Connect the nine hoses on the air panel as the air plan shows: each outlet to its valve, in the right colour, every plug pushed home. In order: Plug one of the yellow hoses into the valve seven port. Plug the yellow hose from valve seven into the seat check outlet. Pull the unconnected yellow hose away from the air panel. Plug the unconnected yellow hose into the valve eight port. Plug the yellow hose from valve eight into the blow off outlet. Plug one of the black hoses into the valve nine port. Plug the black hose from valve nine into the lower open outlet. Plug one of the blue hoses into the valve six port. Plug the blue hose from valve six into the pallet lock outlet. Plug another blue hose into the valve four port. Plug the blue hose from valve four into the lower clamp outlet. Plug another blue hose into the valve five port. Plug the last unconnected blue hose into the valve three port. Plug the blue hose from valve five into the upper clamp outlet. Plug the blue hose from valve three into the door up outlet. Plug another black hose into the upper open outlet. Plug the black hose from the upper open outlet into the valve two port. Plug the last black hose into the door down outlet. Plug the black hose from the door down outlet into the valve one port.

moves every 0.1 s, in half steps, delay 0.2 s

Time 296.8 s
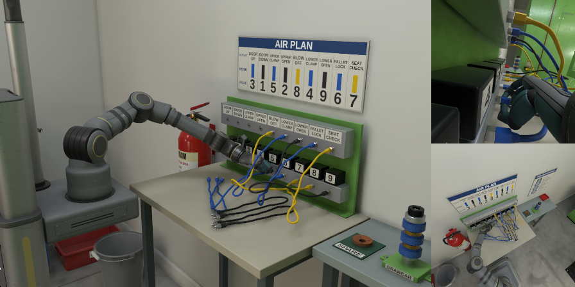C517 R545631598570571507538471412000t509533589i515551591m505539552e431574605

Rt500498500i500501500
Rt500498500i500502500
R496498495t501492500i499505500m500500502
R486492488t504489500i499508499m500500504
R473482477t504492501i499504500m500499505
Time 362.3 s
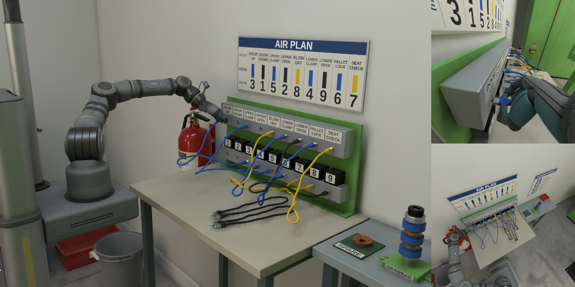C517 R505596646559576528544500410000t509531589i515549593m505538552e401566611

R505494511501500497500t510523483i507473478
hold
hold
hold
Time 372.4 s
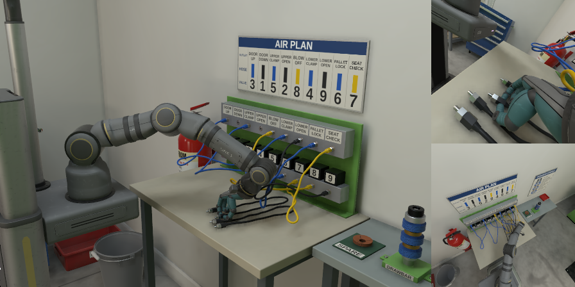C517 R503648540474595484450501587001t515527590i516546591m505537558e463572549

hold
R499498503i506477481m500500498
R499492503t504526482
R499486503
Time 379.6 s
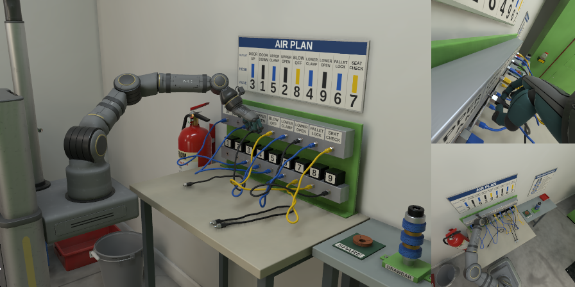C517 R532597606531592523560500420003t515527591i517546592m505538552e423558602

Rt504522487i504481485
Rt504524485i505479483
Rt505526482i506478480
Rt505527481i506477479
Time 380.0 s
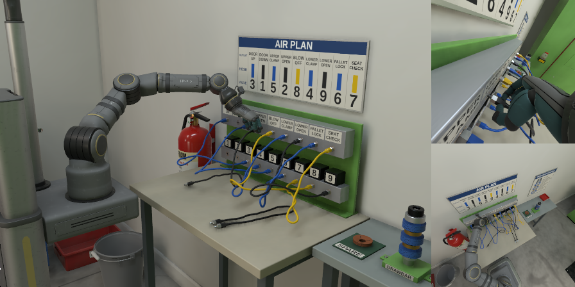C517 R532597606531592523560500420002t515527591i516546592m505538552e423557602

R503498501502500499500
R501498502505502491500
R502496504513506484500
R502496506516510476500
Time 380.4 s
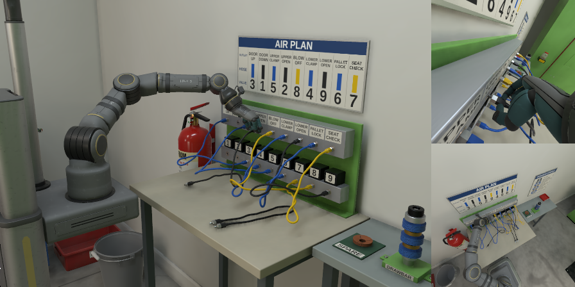C517 R533597606532592524560500420002t515528591i516546592m505538553e423557602

R506496508519512473500
R509496511517514473500
R511494515516512476500
R510494513510508483500
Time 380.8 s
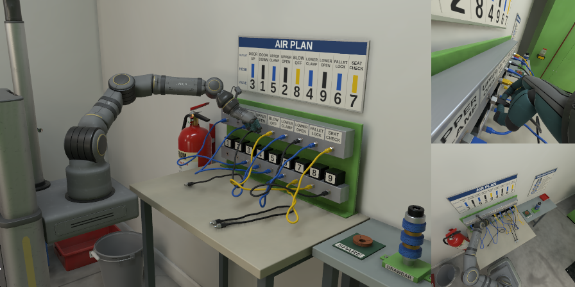C517 R533597607546584529554500416002t513528591i515546592m505538553e418558604

hold
hold
hold
R505496511
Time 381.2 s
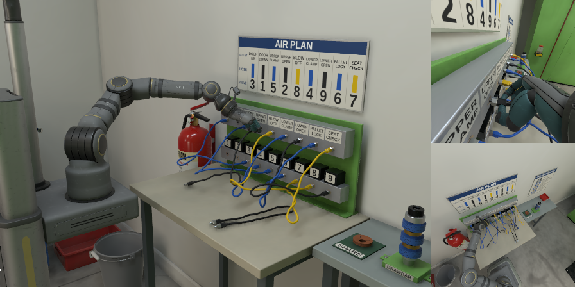C517 R534596607554578531550500413001t511529590i515547592m505538553e416560606

hold
hold
hold
hold
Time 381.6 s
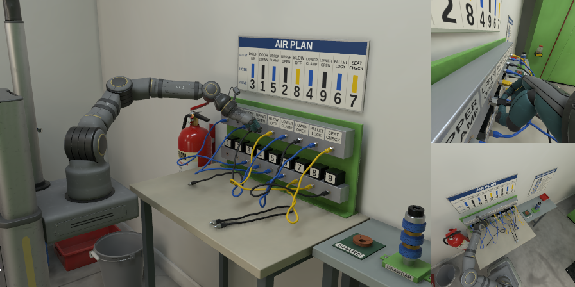C517 R534596607554578531550500413001t510529590i515547592m505538553e416561606

hold
hold
R505496513503506497500
R505496517504512494500
R506498519503514492500
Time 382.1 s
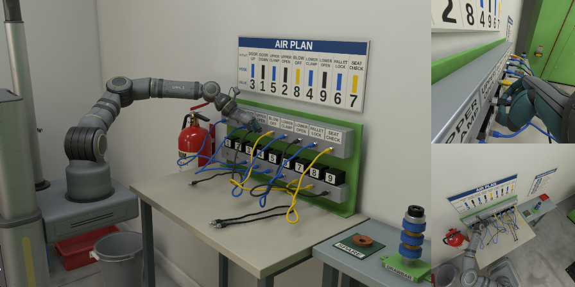C517 R534596607555578531550500413001t510529590i515547593m505538553e416561606

R509496520503514492500t508525482
Ri507475478
R509496516
hold
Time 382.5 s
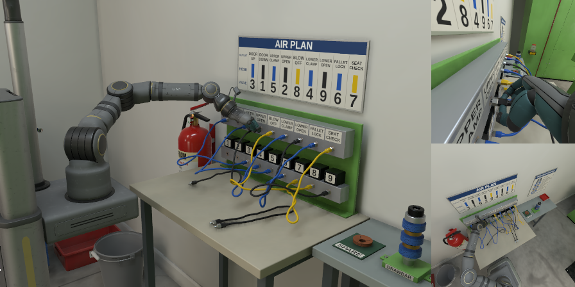C517 R534596608560575527541500409000t509530589i515547593m505538552e416565608

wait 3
R506498515501500497500
R509498516501502497500
R510498518501502497500
R510498518501502497500
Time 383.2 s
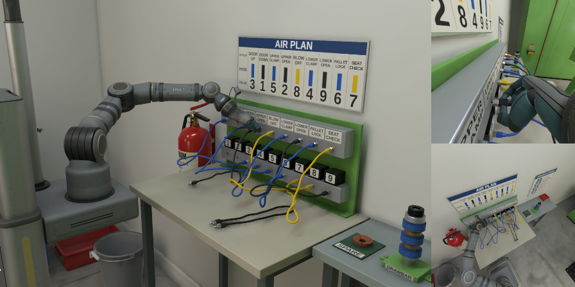C517 R534596608561575527540500408000t508530589i515547593m505538552e416566608

R510498518
hold
hold
hold
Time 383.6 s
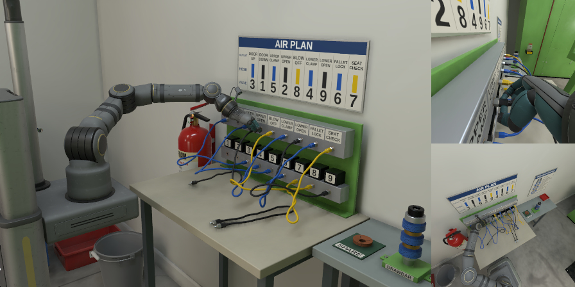C517 R535596609562574525537500407000t508530589i515547593m505538552e417567609

hold
hold
hold
R505498513501500497500
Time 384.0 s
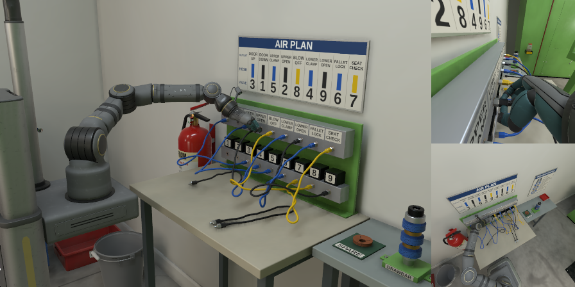C517 R535596609563574525537500407000t507530589i515547593m505538552e417567609

R506498515
R506498515501500497500
R507496517501500497500
hold
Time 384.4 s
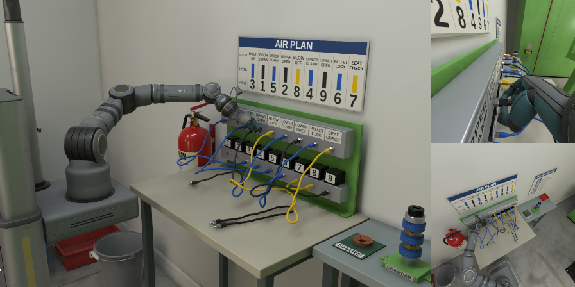C517 R535596609563573525537500407000t507530589i515547593m505538552e417568609

hold
hold
R503498507500500500500t511522486i506476480m500499501
R500500500t509511494i503488490m500500502
R499500498t506497500i500504497m500497506
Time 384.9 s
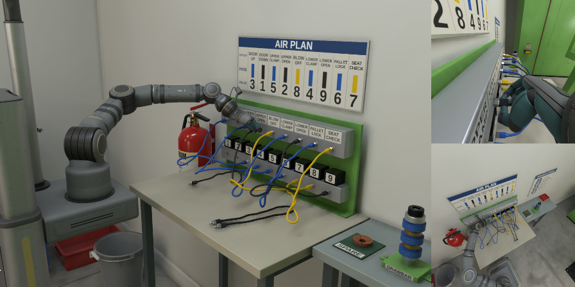C517 R535596609564573525536500407000t507530589i515547593m505538552e417568609

Rt505492502i499510499m500499509
Rt506491501i499511499m500500509
R502500499t505493501i499509500m500501507
R498494494t502497500i500503500
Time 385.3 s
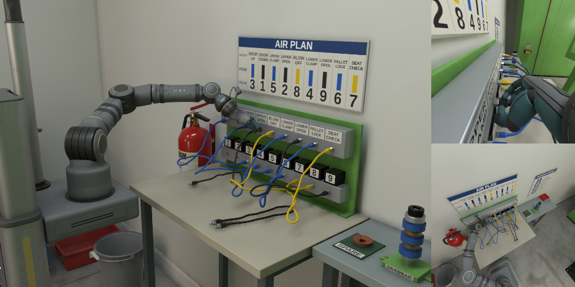C517 R535596609564573525536500407007t512525590i515554591m505536559e417567609

R492486490t500500499i500499501m499501504
R481468480t499501500
R472454475500498500500i500499500m500500499
R481448486499492503500
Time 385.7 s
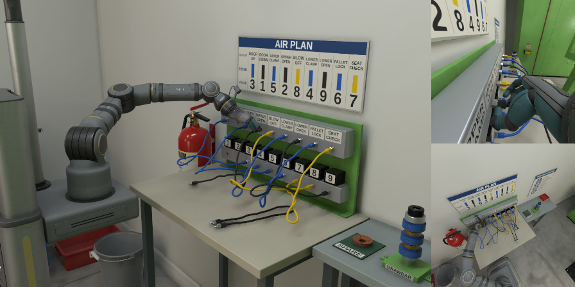C517 R534595608564573525536500407014t515521590i514558592m505537565e416567609

R497448503498480505500
R498456512495458509500m500500499
R487466510492436512500
R469482504488422514500
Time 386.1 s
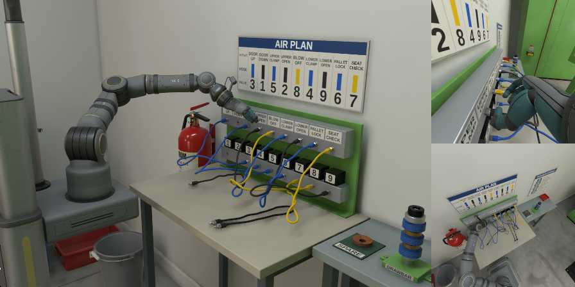C517 R531585607560574529543500410013t514521591i514558591m505537563e412560607

R460496502486418514500
R454508500486420512500
R449516498485420511500
R446522496484422509500
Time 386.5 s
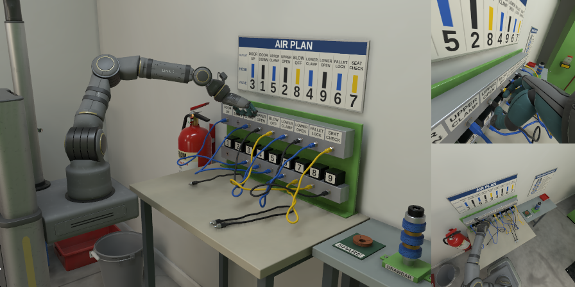C517 R525583609536581546579500439013t514521591i514558591m505537563e409541592

R444528495483422507500
R441532494484422502500
R439534495483424501500
R439540493484424498500
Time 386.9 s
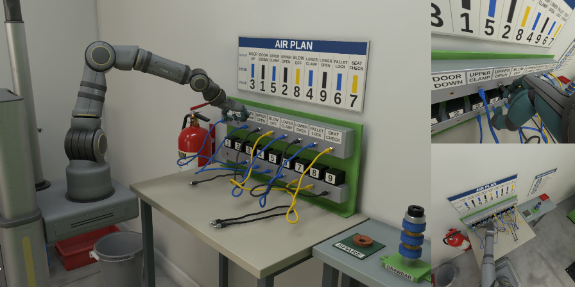C517 R514588608508587548599500483013t514521591i514558591m505537563e411529570

R438548496484426498500
R439556493486428497500
R439562493485430495500
R440568492486430493500
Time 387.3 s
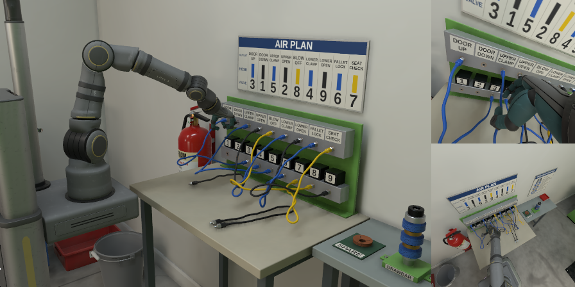C517 R502596607489592537595499530013t514521591i514558591m505537563e412527560

R441576494488432492500
R443586494490436491500e525512533
R448594494490442491500
R455602495492454492500
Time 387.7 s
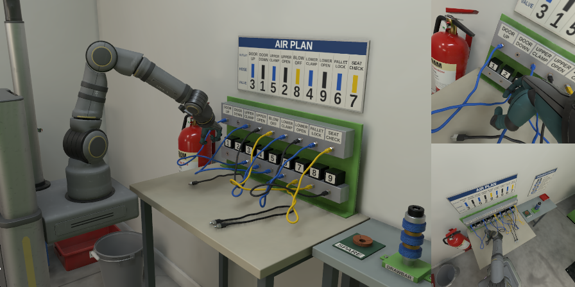C517 R490609606480595523574499567013t514521591i514558591m505537563e415527561

R465604495496470495500
R478592494
R490572496499494498500
R497544497
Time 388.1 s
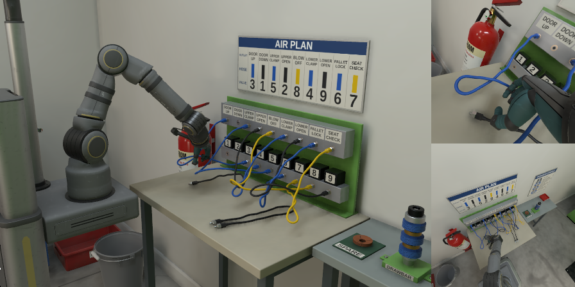C517 R482627605480597514554500584013t514521591i514558591m505537563e421531568

hold
hold
hold
hold
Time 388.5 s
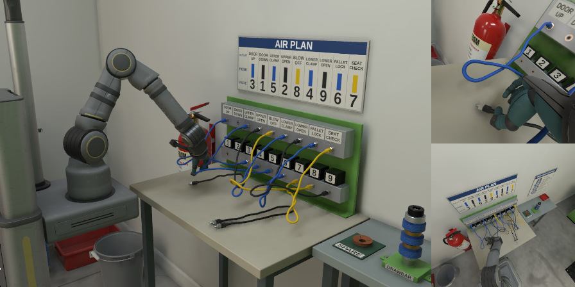C517 R481635604480597513553500585013t514521591i514558591m505537563e425534572

hold
hold
hold
hold
